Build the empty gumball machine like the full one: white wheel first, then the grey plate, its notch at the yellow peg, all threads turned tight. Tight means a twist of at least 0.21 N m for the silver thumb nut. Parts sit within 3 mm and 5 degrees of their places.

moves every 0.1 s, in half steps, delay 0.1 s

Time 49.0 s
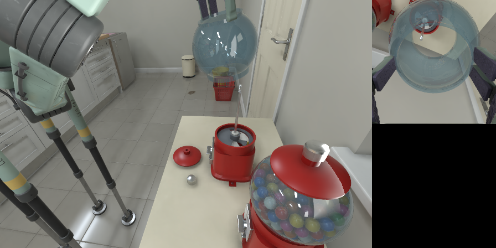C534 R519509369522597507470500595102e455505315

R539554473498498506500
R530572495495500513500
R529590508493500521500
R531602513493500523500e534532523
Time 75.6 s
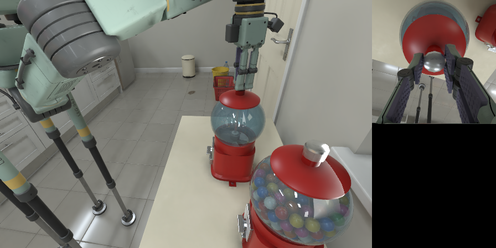C534 R533546366500600500508500400030e460508319

R501502503500610500500e503506499
R501502503500608500500
R502502501500610500500e497494501
R502502501500610500500e503504499
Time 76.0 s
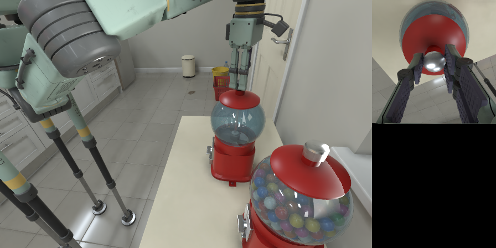C534 R533546366500600500434500425030e460508319

R502502501500608500500
R502502501500610500500e502502501
R502502501500610500500e503504499
R502502501500596500513
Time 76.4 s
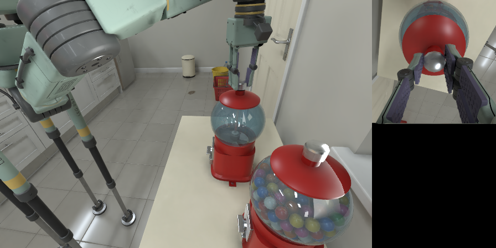C534 R534546366500600500400500494030e460507319

R502502501500524500500
R501502503500446500500
R502500501500402500500
R500500500500394500500
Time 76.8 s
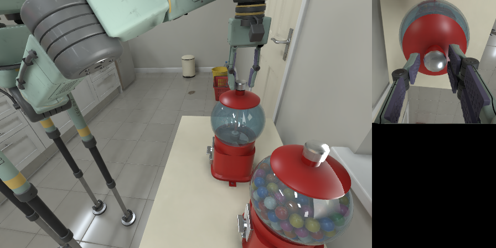C534 R534547366500600500400500496043e460508319

R500500500500392500500
R497500501500394500500
R497500501500392500500
R499500502500392500500
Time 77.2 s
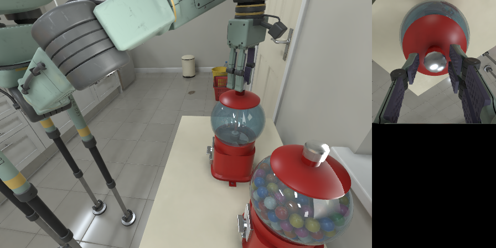C534 R534547366500600500431500428043e462512318

R500500500500392500500
R500500500500392500500
R498500499500394500500
R498500499500394500500e509522499
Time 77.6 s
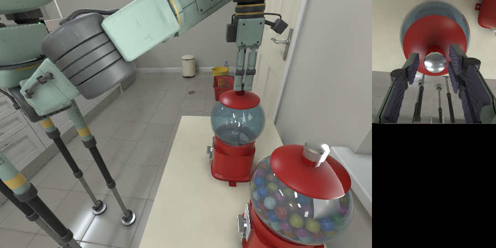C534 R533547366500600500502500400043e463515318

R498500499500396500500
R498502499500394500500e496496498
R500500500500394500500
R501498498500394500500
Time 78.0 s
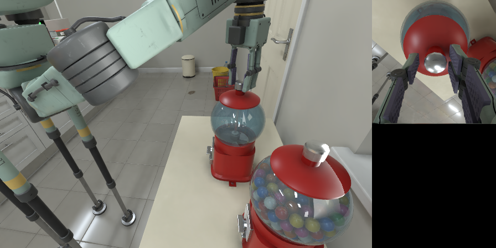C534 R533547366500600500571500429043e464518317

R501500498500394500500
R501502498500396500500e494492498
R500500500500394500500
R500498500500394500500
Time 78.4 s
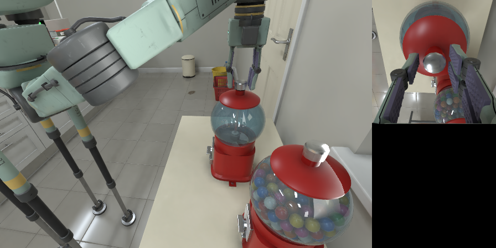C534 R533547366500600500600500498043e464518317

R500502500500394500500e503506499
R501502498500394500484e494490498
R501498498500392500500
R501498498500402500500
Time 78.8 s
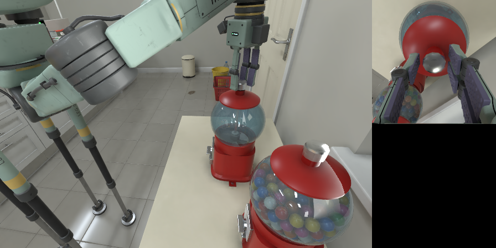C534 R533547366500600500573500568039e464517317

R502502501500436500500
R500502500500476500500
hold
R500502500500500500496
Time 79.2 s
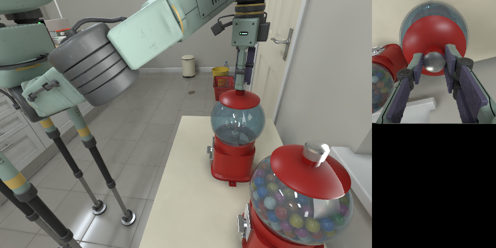C534 R533546366500600500542500591031e465518317

R500502500500508500500
R500502500500548500500
R500502500500590500500
R500502500500614500500
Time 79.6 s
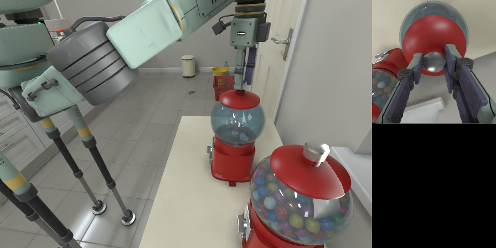C534 R533546366500600500561500579031e464518317

R500502500500616500500
R499502502500618500500
R499502502500616500500
R499502502500616500500
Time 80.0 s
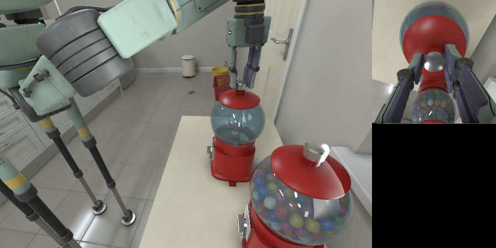C534 R533546366500600500600500509031e463514317

R499502502500618500500
R499502502500618500500
R499502502500618500500
R499502502500616500500
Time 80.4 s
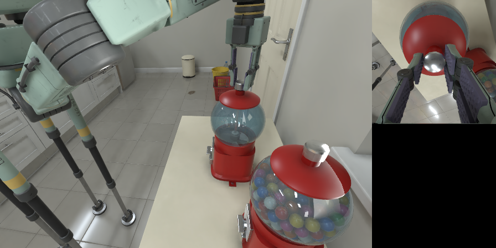C534 R533546366500600500573500432031e461510318

R499502502500616500500e497494503
R499502502500614500500
R498502504500614500500e502502501
R501502503500614500500e504504500
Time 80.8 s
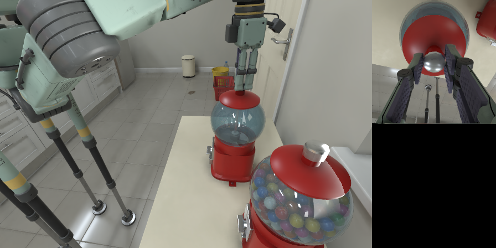C534 R533547366500600500499500400031e459508319

R501502503502616501500
R501502503502616501500e504504502
R501502503500618500500
R501502503500618500500e503506499
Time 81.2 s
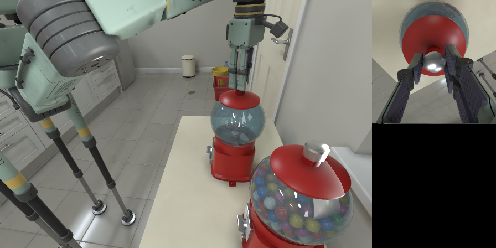C534 R533547366500600500425500434031e459507319

R501502503500616500500e503506499
R501502503502614501500
R501502503502600501513
R501502503500528500500
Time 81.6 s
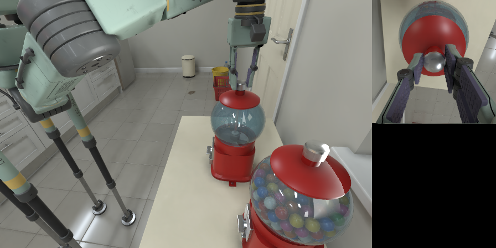C534 R533547366500600500400500510031e459507319

R501502503500448500500
R500502500500402500500
R500500500500394500500
R499500502500394500500
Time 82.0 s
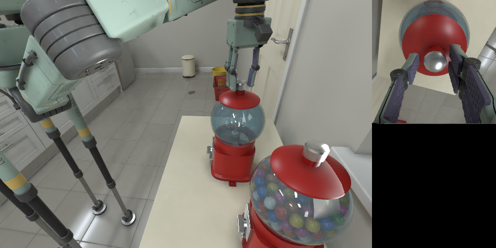C534 R534547366500600500403500475044e460508319

R499500502500392500500
R500500500500392500500
R500500500500392500500
R499500502500394500500
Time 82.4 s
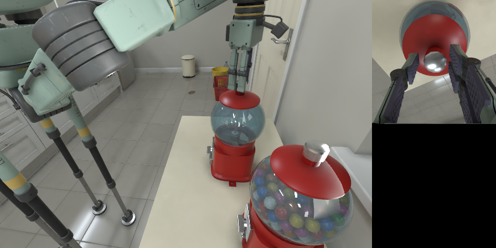C534 R534547366500600500448500414044e462512318

R498500499500394500500
R498500499500394500500
R498500499500394500500
R500500500500394500500
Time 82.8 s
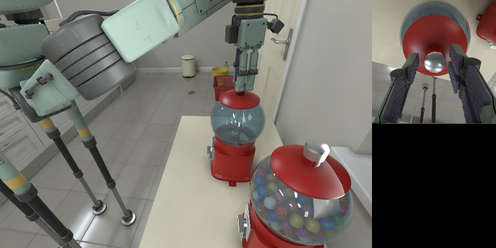C534 R533547366500600500522500403044e463516317

R501500498500394500500
R500500500500394500500e498500499
R498500499500394500500
R499500497500394500500
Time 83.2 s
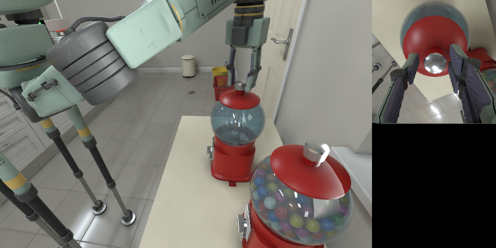C534 R533547366500600500584500445044e464518317

R501502498500392500500e503506499
R501502498500394500500e496492498
R500498500500394500500
R501498498500394500500
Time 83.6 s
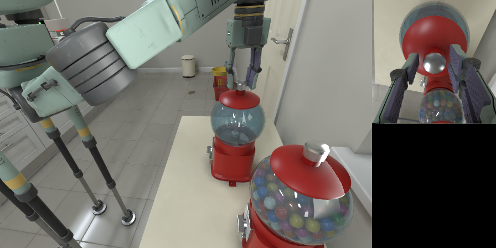C534 R533547366500600500598500520044e464518317

R501502498500396500483e502504501
R501502498500394500500e494488500
R500498500500400500500
R500498500500436500500
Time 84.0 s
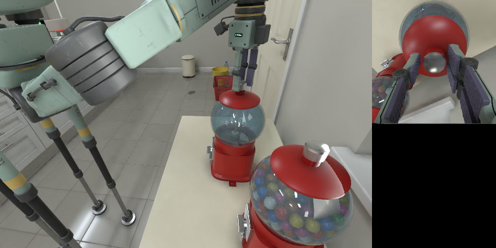C534 R533547365500600500557500582036e464518317

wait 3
R500500500500500500500
hold
hold
R500502500500542500500
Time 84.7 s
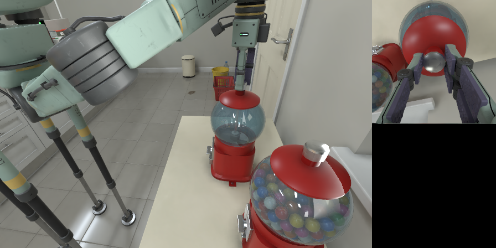C534 R533547366500600500541500591031e464518317

R498502499500586500500
R498502499500606500500
R497502501500602500500
R497502501500578500500
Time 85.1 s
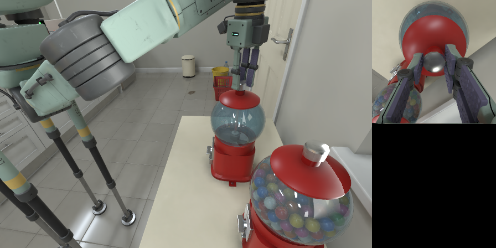C534 R533547366500600500584500554031e463516317

R497502501500552500500
R497502501500538500500
R497502501500536500500
R497502501499536502500
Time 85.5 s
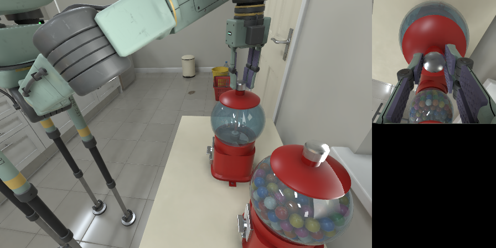C534 R533547366501600500598499519031e462514317

R497502501499540502500
R497502501500562500500
R497502501500588500500
R499502502499606502500
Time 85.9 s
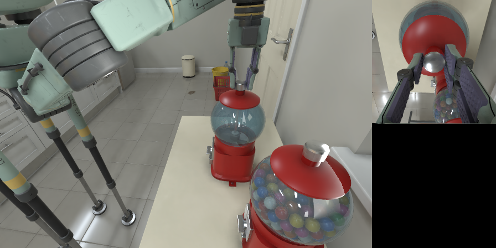C534 R533547366501600500598499480031e461512317

R499502502501606503500
R498502504502606501500
R498502504500606500500e497496501
R498502504500608500500
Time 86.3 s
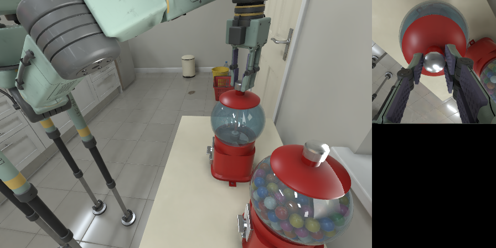C534 R533547366500600500557500418031e459508318

R498502504502606501500e503504499
R498502504502606501500e504506500
R500502504502608501500
R500502504502608501500e501498503
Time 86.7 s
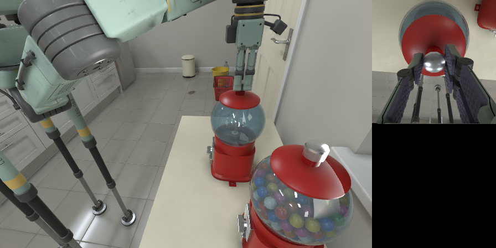C534 R533547366500600500484500401031e460508318

R501502503502608501500e503504499
R501502503502604501500
R501502503500600500500e503506499
R501502503500580500500
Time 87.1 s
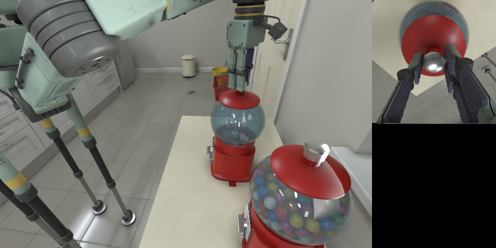C534 R533547366500600500420500440031e459507319

R501502503500554500500
R501502503501538498500
R501502503503536499500e499500497
R501502503502534501500
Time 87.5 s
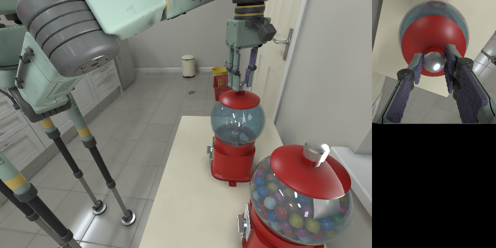C534 R533547366500600500403500475031e459507319

R501502503500540500500e502502501
R501502503500564500500e505510498
R501502503500576500512
R501502503500518500500
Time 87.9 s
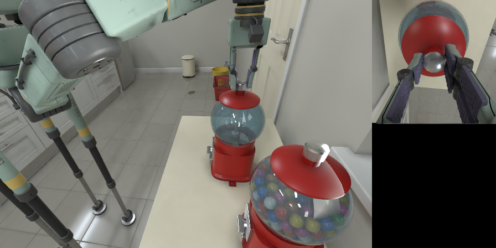C534 R533547366500600500401500513031e460508319

R501500503500442500500
R500500500502402501500
R500500500500396500500
R500500500501396498500
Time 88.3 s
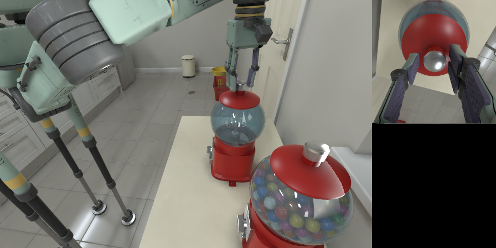C534 R534547366499600500403500475043e461510318

R499500502500392500500
R500500500500394500500
R499500502500396500500
R498500499500394500500e510524498
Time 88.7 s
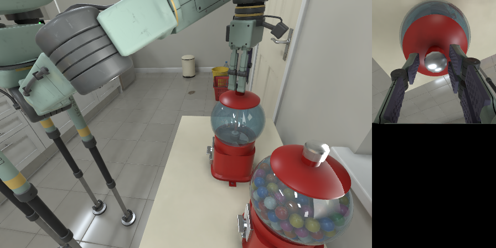C534 R534547366500600500448500415043e462514318

R498500499500392500500
R498500499500392500500
R500500500500396500500
R500500500500394500500e498496499
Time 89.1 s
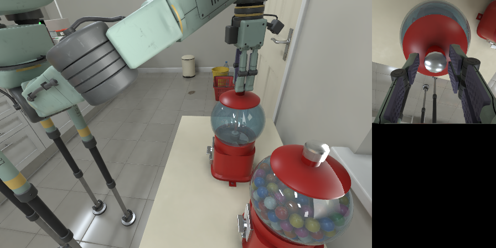C534 R533547366500600500522500402043e464518317

R501502498500394500500
R499500497500394500500
R498500499500394500500
R500500500500392500500e496490500
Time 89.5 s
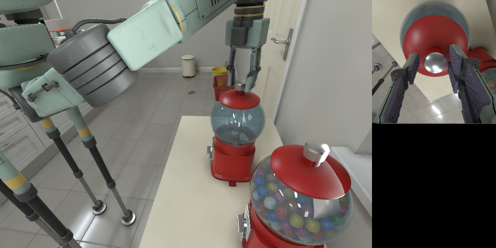C534 R533547366500600500584500445043e464519317

R500500500500394500500
R501498498500394500500
R501500498500394500500
R501500498500394500500e496490500
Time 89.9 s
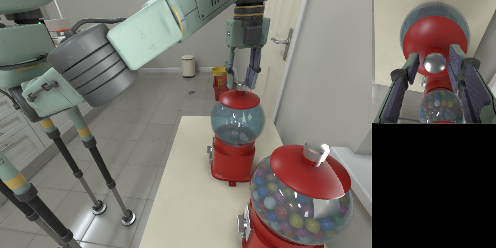C534 R533547366500600500598500519043e464519317

R500500500500392500484
R500498500500394500500
R502502501500398500500
R501502498500436500500
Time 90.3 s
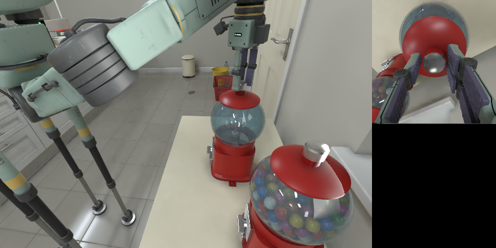C534 R533547366500600500558500581034e464519317

R500500500
hold
hold
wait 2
R500500500500546500500
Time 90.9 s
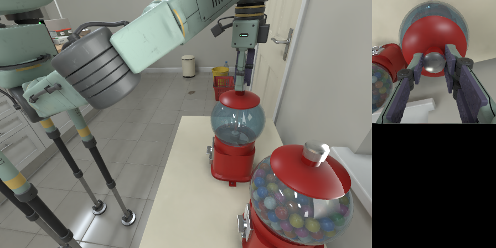C534 R533547366500600500541500591031e465520317

R500500500500592500500
R498500499500616500500
R497500501500614500500
R497500501500616500500
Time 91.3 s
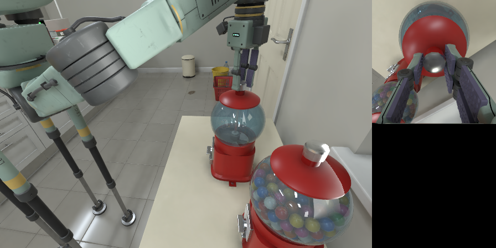C534 R533547366500600500581500558031e464518317

R497500501500614500500
R497500501500616500500
R497500501500614500500
R497500503500616500500
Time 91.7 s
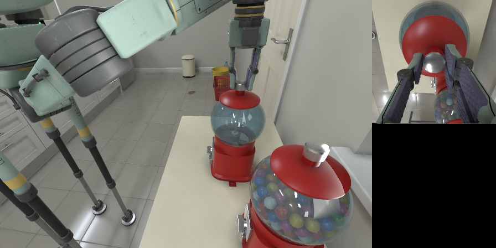C534 R533547366500600500598500479031e462514317

R497500503500618500500
R498500504500616500500
R498500504499616502500
R498500504499616502500e498492506
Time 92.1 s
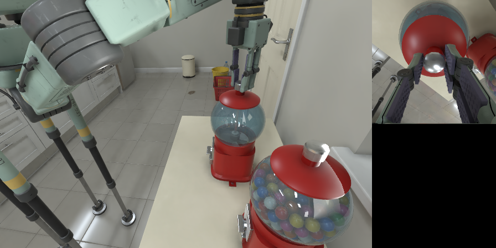C534 R533547366501600500550500413031e460509318

R498500504500614500500
R498500504500616500500e503504499
R498500504500618500500
R500500504502616501500e504506502
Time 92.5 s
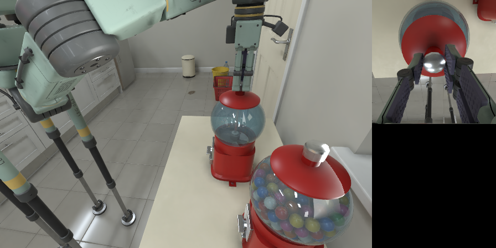C534 R533547366500600500469500405031e459508318

R500500504502616501500e504506502
R500500504502614501500
R501500503500614500500e504502502
R501500503500616500500
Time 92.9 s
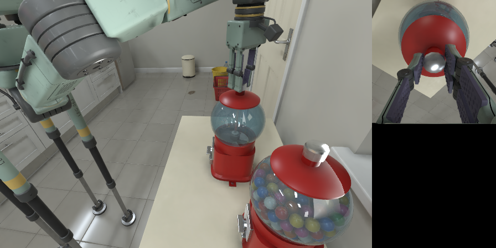C534 R533547366500600500409500459031e459508319

R501500503501604498512
R501500503503526499500
R501500503502446501500
R500502500500402500500e514528493
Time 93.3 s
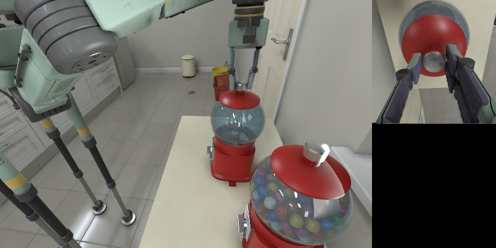C534 R534547366500600500401500517036e459507319

R499500502500396500500
R499500502500394500500
R499500502500392500500
R500502500500392500500
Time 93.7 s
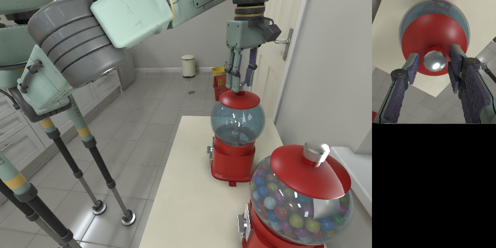C534 R534547366500600500415500448043e461512318

R499500502500392500500
R500500500500392500500
R498500499500394500500
R498500499500394500500
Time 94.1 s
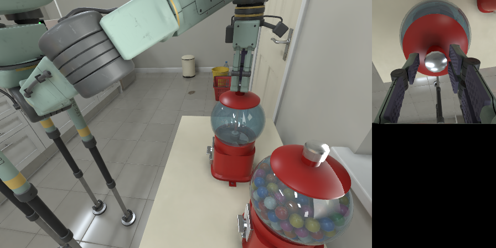C534 R533547366500600500476500403043e463515317

R498500499500394500500
R500500500501394498500
R500500500500394500500e498500499
R499500497500392500500
